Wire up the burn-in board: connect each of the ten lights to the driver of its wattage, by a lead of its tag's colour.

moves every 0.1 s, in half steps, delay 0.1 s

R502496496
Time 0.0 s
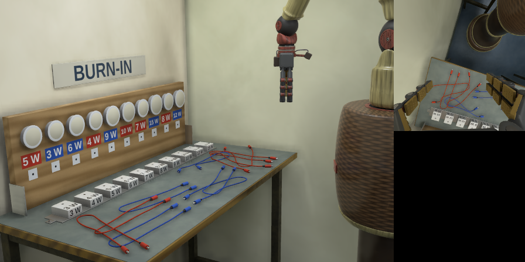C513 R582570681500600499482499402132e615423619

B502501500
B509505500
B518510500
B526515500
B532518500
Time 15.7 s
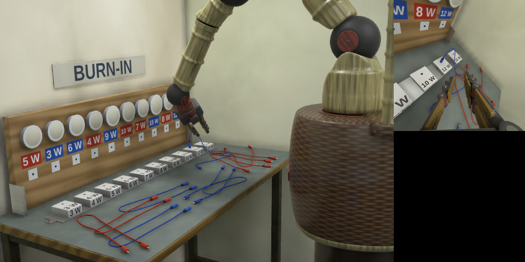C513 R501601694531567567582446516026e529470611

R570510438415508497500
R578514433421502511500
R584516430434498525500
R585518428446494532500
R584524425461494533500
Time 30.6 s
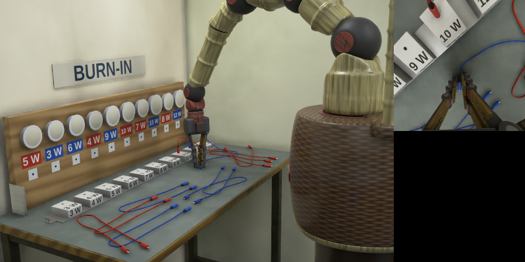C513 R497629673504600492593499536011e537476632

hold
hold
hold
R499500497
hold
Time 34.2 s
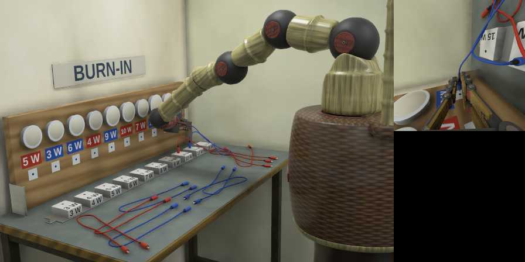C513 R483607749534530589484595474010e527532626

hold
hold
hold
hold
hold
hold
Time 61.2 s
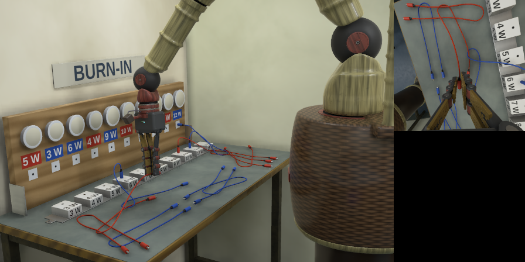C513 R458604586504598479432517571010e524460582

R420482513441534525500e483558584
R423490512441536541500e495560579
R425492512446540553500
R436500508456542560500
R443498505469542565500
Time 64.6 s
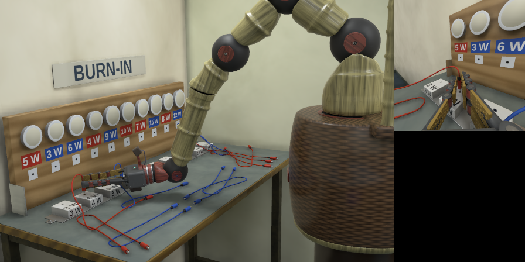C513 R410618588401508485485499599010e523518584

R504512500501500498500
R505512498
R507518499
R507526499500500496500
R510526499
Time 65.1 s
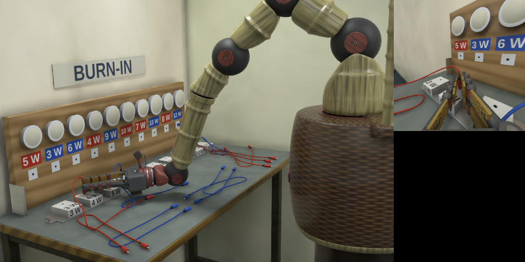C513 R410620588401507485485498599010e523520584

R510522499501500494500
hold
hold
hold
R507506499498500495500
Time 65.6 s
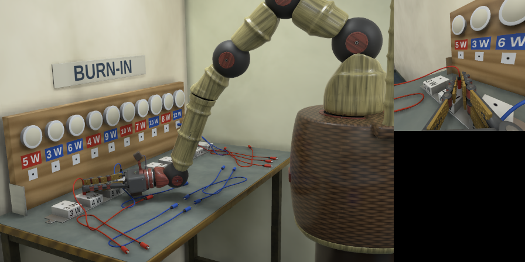C513 R410621588401507485484498599010e523522584

R503494499499500497500
R503490499
hold
hold
hold
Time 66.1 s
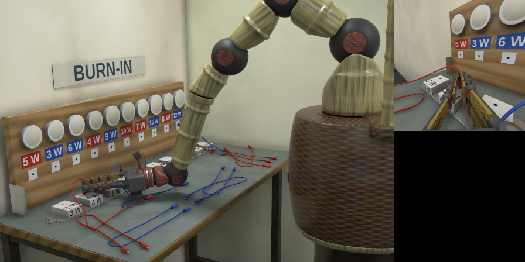C513 R410621588402509485484498599010e523520584

hold
R502492501499500502510
R502494501
hold
hold
hold
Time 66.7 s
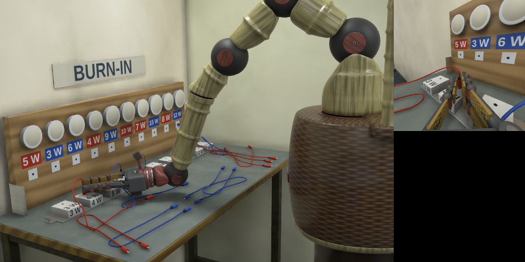C513 R410620588402508485485498599012e523520584

hold
R503500499
hold
hold
hold
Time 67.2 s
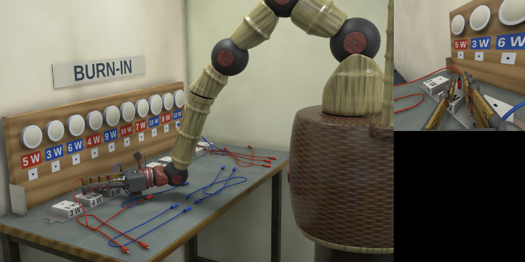C513 R410620588401508485485498599020e523520584

R517494502
R534492505
R560486510497496496500
R575474514494488490506
R564450517487474474500
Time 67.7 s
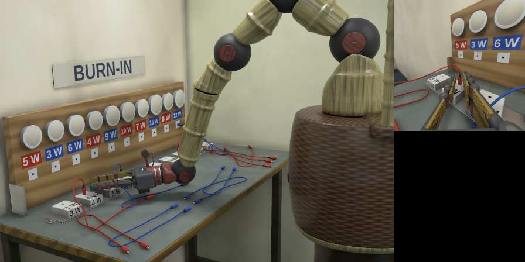C513 R418619589402510483483500599020e525517586

R544432515481460460500
R529428514480452448500
R527442508484450441500
R531454501492452436500
R540464494499452431500
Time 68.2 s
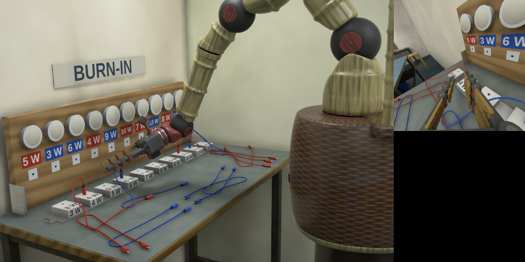C513 R428604592424539448455527585026e529490599

R550476484510454428500
R559490475522454426500
R568502464537454429500
R573508458552456435500
R579510452562460449500
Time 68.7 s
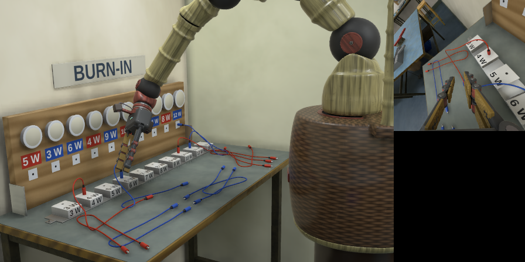C513 R444602585491582444447544572026e519470594

R585510449566462468500
R591512447562462486500
R593514446557464499500
R597522448547464510500
R599530449535466515500
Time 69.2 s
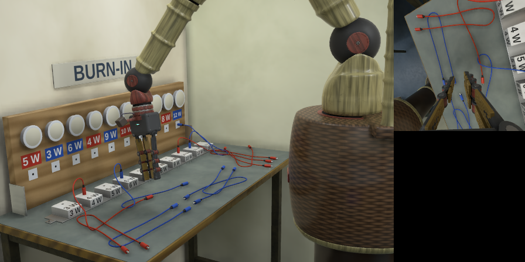C513 R465606573512599489431517570026e521457573

R593540455525472513500
R582548463514482508500
R560550474505492503500
R535546485
R515532494
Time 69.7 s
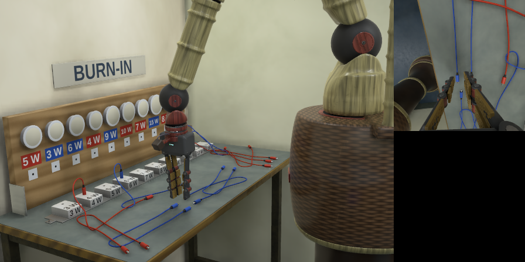C513 R485618563504600506419500558026e528453559

R507516499
R502502501
R504498502
hold
hold
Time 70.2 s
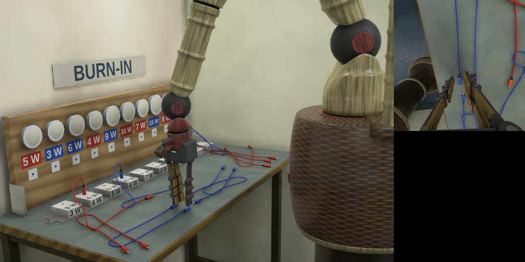C513 R486622563505600506419500559026e526456559

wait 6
R503510504499498502493
R503522506
R503530506
R502526505
R503518504
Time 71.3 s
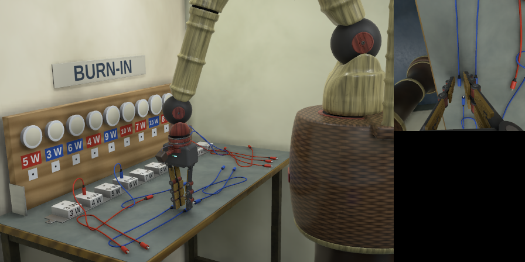C513 R486627564504600505418500558019e524461559

R504510502
hold
hold
hold
R502500501500500500481
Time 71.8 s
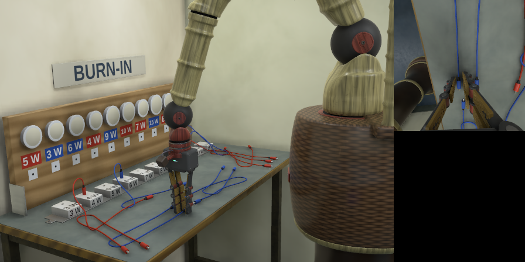C513 R486629564503600505418500558019e523462559

hold
hold
hold
hold
R504500500
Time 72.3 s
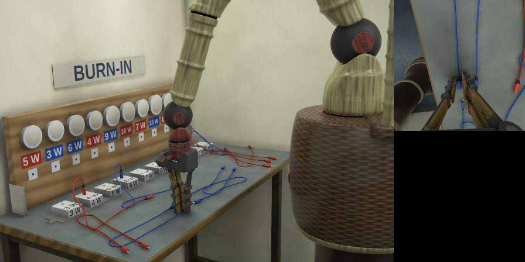C513 R485629564503600505419500558011e523462559

hold
hold
hold
hold
hold
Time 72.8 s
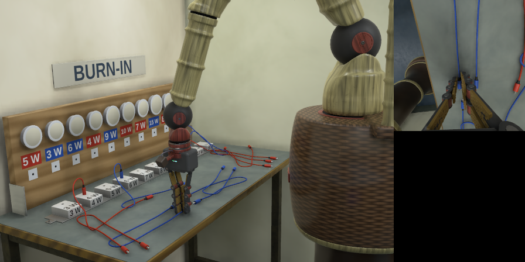C513 R485629564503600506418499558010e523462559

hold
R504484500500500500500
R502464501500496500500
R493430501502484501500
R487408502504468497500
R474406502506442494500
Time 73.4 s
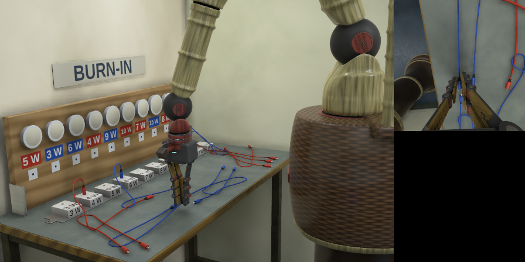C513 R485620564502600507414499552010e526457559

R463422500508420489500
R453444499510406485500
R447458501511402483500
R449470502513402484500
R449476502516404484500
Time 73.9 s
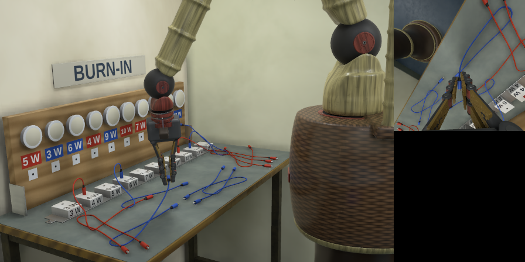C513 R473604564505598517402508480010e529448555

R450484500517406482500
R446486498518406480500
R445492500520406479500
R445494500523408478500
R448496499526410478500
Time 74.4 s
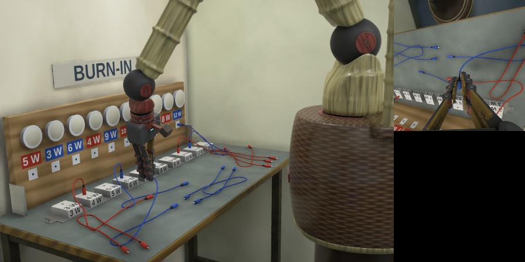C513 R458602564500593536460533415010e522452547

R448494499529410477500
R450496500532412474500
R449496502535414474500
R448498499539416475500
R450498500541416475500
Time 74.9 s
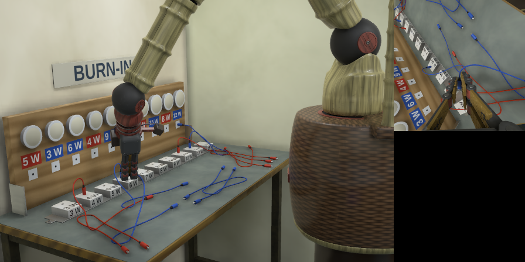C513 R444601563484582555537557427010e517460539

R450498500546418475500
R449498502550420475500
R451500503555422475500
R451500503558424477500
R451500503563428480500
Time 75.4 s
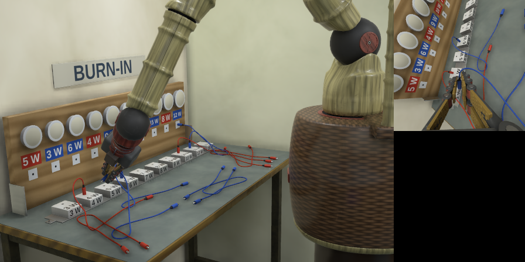C513 R430602563457560567581559498010e514470532

R451500503567432482500
R449504506572434485500
R443504508576436489500
R435510510576442494500
R427514508574448497500
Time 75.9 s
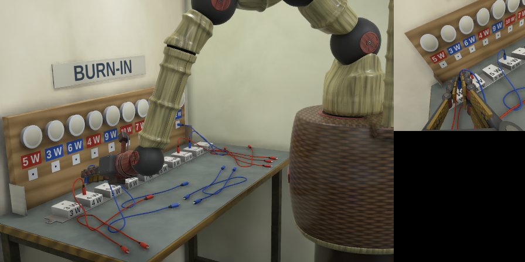C513 R414603564425526561566524571010e509489533

R422524510557462499500
R424534509538476502500
R446538507517488502500
R472538505
R493524505
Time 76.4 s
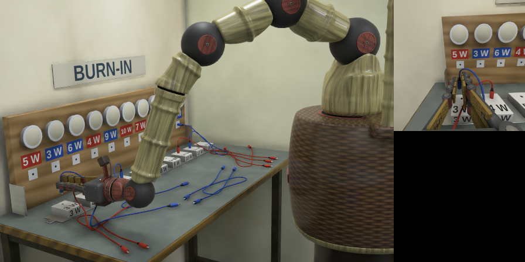C513 R398611565414508551551499586010e503509538

R502512505
hold
hold
hold
hold
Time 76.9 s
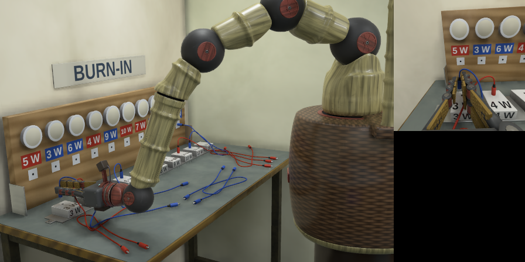C513 R398614566414509550551500586010e503513539

hold
R504496502
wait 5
R504498505503500499500
R505500507
R505504507505502498500
R506506506
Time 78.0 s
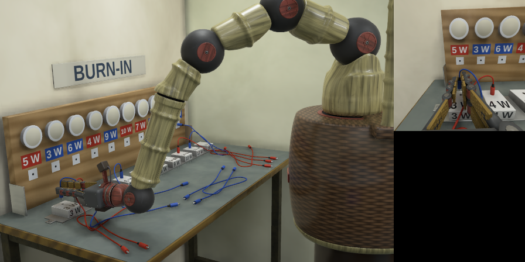C513 R398615567414508551551498586010e503514539

R505510503
R504510502
R504510502
R504508502501500498500
R504508502
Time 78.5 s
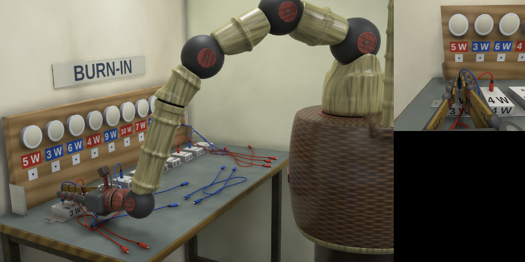C513 R399618567415508552552497586010e503517539

R504510502498500499500
R506518501
R510526503497500496500
R511524501498500495500
R512522502
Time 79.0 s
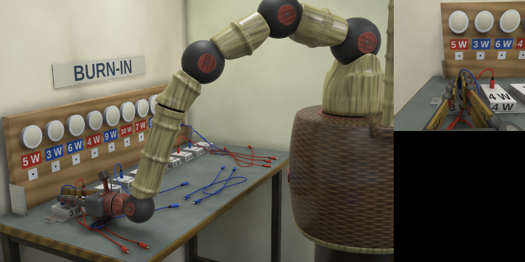C513 R398621567415507552552497586010e503520539

hold
hold
hold
R508508502498500495500
R504494502499500497500
R504492502
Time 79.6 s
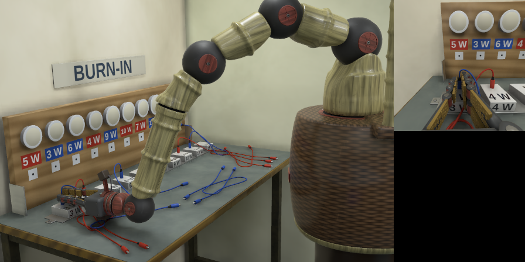C513 R398621567415508552551497586010e503520539

hold
R504492502
hold
hold
R504494502502500501510
hold
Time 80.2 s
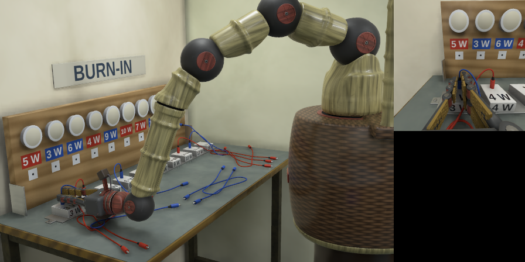C513 R398621567415509551551497586010e503519539

R504496502
hold
hold
hold
hold
hold
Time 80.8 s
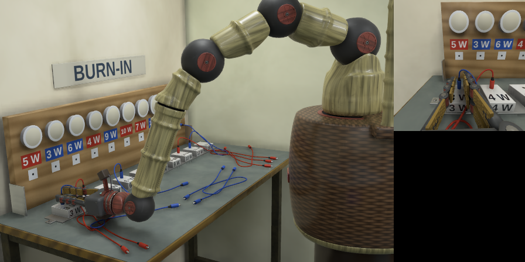C513 R398621567415508552551496586020e503519539

hold
R515494494
R532492483
R554482468498504495500
R568466460499510486506
R557438463497520469500
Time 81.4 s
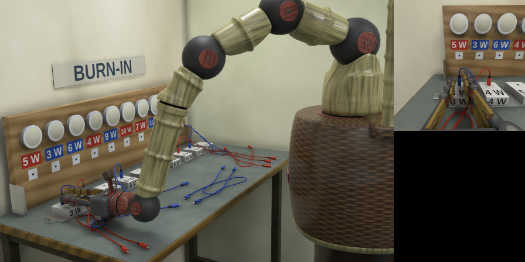C513 R404620563415510552552496585020e504516536

R542420473493528451500
R536418481486532438500
R545436484478532431500
R554458480468526433500
R563480473461522438500
